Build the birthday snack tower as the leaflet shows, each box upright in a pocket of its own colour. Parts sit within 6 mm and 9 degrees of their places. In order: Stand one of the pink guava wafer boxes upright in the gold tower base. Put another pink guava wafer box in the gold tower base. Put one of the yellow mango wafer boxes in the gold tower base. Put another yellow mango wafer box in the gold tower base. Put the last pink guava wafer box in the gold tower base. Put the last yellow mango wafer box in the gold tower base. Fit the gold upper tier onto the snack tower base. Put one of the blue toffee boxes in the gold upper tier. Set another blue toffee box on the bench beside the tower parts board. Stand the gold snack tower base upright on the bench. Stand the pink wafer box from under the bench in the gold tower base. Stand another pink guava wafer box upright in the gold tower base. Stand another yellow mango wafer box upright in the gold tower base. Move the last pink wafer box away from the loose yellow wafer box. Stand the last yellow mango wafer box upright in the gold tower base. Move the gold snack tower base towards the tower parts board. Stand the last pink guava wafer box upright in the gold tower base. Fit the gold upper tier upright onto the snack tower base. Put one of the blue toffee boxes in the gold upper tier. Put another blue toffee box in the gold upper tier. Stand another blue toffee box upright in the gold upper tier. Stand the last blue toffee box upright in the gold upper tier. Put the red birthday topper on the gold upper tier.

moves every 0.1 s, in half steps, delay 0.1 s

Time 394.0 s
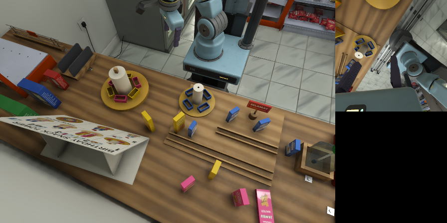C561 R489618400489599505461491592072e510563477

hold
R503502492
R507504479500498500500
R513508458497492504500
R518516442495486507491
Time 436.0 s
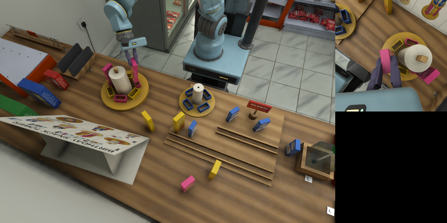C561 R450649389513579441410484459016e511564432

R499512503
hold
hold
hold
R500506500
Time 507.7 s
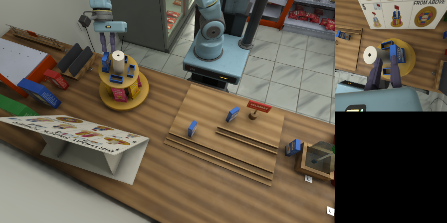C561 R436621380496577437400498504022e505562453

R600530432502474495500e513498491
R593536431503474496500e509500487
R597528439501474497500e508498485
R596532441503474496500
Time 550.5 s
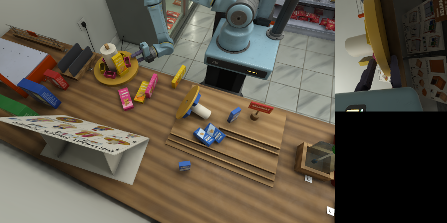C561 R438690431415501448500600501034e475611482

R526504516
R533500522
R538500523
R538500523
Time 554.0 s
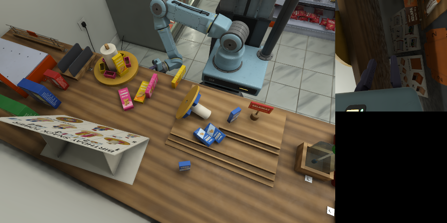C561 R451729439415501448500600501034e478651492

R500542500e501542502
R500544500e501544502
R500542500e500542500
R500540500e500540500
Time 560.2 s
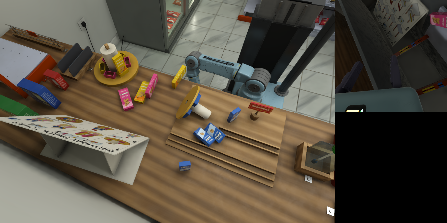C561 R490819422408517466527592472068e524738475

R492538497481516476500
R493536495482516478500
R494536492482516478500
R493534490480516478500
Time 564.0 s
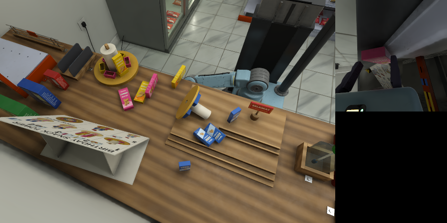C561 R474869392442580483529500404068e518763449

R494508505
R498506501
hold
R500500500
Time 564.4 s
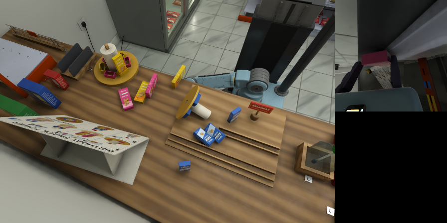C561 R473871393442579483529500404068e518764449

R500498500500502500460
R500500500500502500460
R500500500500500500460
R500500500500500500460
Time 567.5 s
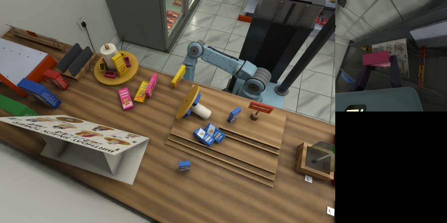C561 R481827435438577483561533428043e527715479

R504458518522474509500
R505458515522474509500
R504458513522474509500
R504456513522474509500e514452488
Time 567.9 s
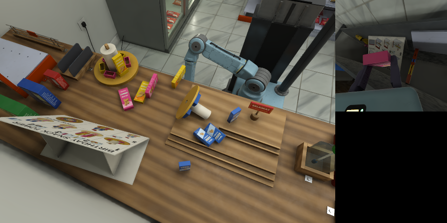C561 R482818439436575482571548449043e529704477

R504456512522474509500e516450488
R504456512522474509500e514452484
R503454510524474508500e513450482
R504456507524474508500e513454482
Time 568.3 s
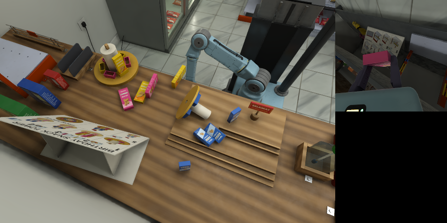C561 R483808441435573482575560473043e532693473

R504456507522474509500e514454479
R502454508522474509500
R504454507522474509500
R503454505523474511500
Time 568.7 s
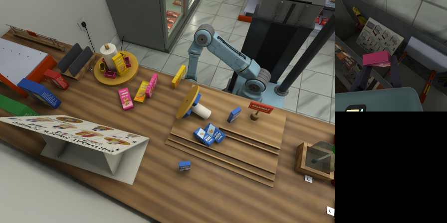C561 R484798443433572482574568499043e535682469

R503456505523476511500
R503454505525474510500
R503454505524476508500
R502454504524476508500
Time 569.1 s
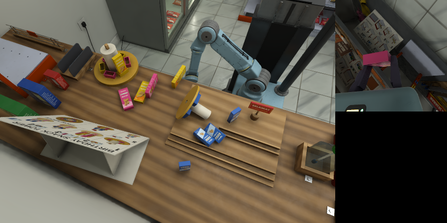C561 R484788445431570481566571526043e539673463

R502456504525476510500e525464483
R501456502525476510500e528466484
R502454504522476509500e528464480
R503452501525474510500e528464475
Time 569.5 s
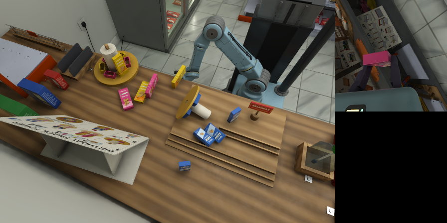C561 R485778445430569482554568550043e545665459

R503454501525476510500
R501456502524478508500
R501456502524476508500
R501454502525476510500
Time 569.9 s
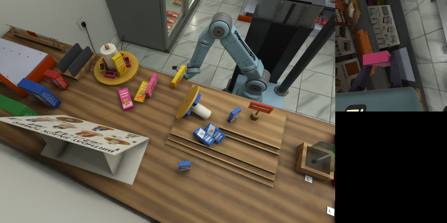C561 R485768446429568481538560571043e551657453

R503452501525476510500
R502454499525478510500
R500454500525478510500
R500454500525476510500
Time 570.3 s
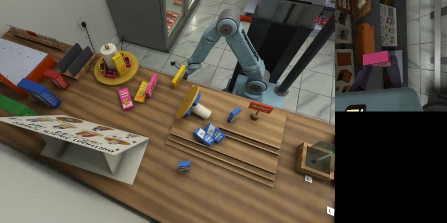C561 R485757446427566481520547586043e558650448

R500454500525476510500
R501454497527478509500
R501454497527478509500
R502452499527478509500
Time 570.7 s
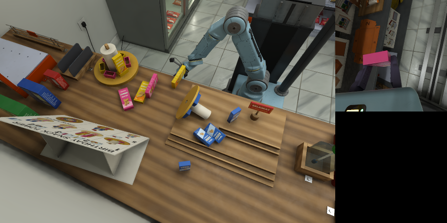C561 R485747446426564481501529596043e565645444

R502448499526478512500
R502440499525478510500
R500434500524480508500
R500436500517486507500
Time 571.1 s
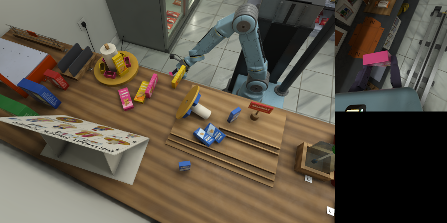C561 R486736446424563481482509598043e573640440

R499444498511492504500
R500462500
R500476500
hold
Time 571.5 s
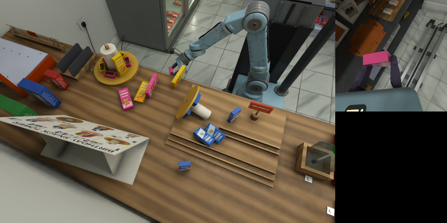C561 R486724446424562481475499597043e582637437

R499496498500498500500
hold
R500500500
hold
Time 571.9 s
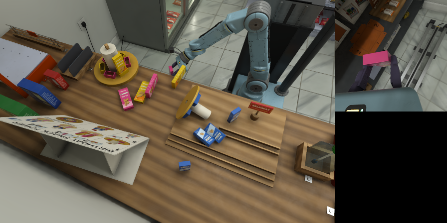C561 R486723446424562480475499597043e583636437

R500496500e502496508
R500488500e502488508
R501480502e501480502
R500474500e500472500
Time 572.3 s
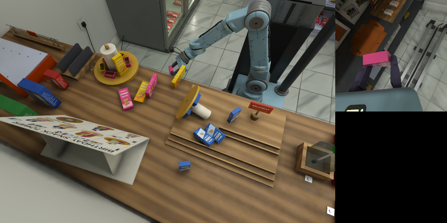C561 R486721446424562480475499597043e583635438

R500466500e500464500
R500456500e502458499
R500450500e505456497
R500450500e505456497
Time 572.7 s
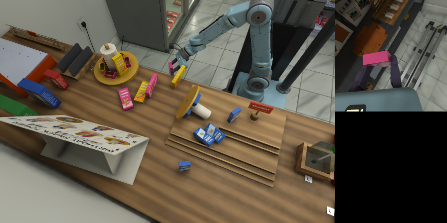C561 R486714446424562480475499597043e583628438

R500454500e504458498
R500458500e502460499
R500460500e501460502
R500462500e498460501
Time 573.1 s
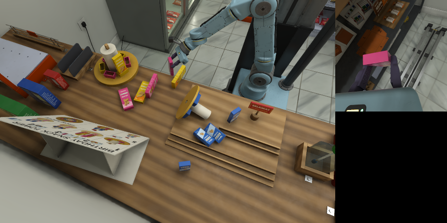C561 R486703446424562480475499597043e584619437

R501460502e498458501
R500458500e500458500
R500460500e500460500
R500458500e500460500
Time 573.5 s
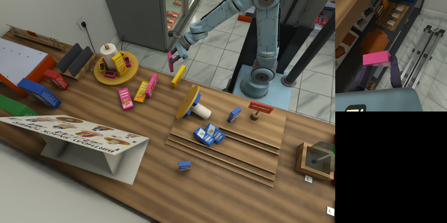C561 R486695446424562480475500597043e584610438

R500460500e500460500
R500460500e500460500
R500460500e498460501
R500458500e500458500
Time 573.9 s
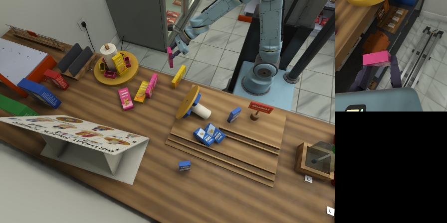C561 R486686446424562480475499597043e584601438

R500458500e498458501
R500458500e500458500
R500460500e498460501
R500460500e500460500
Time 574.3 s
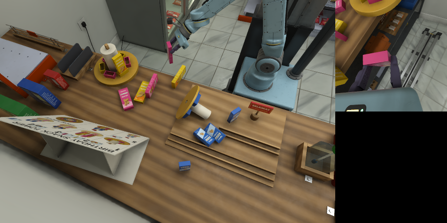C561 R486677446424562480475499597043e584592438

R500458500e500460500
R500456500e500458500
R500458500e498458501
R498458501e500458500
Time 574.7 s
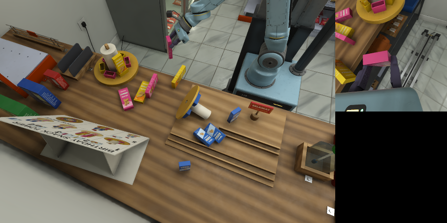C561 R486668446424562480475499597043e584583438

R500462500e498462501
R500462500e500460500
R500460500e500460500
R500460500e500460500
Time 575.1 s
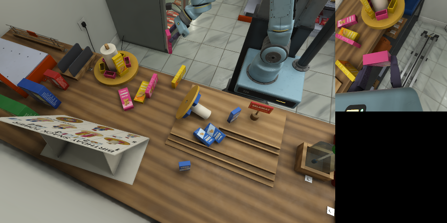C561 R486659446424562480475499597043e584574438

R500458500e500458500
R500464500e496460502
R500470500e492460502
R500480500e494472501
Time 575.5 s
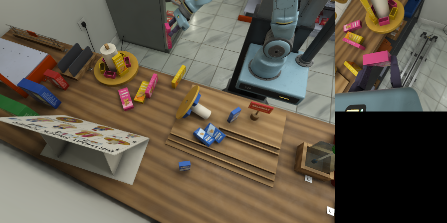C561 R486650446424562480475499597043e584565438

R500488500e498486501
hold
hold
B500499500
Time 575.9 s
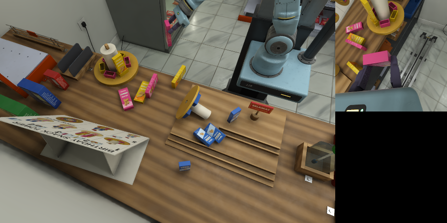C561 R486648446424562480475499597043e583561438

B500494500
B500484500
B500470500
B500457500
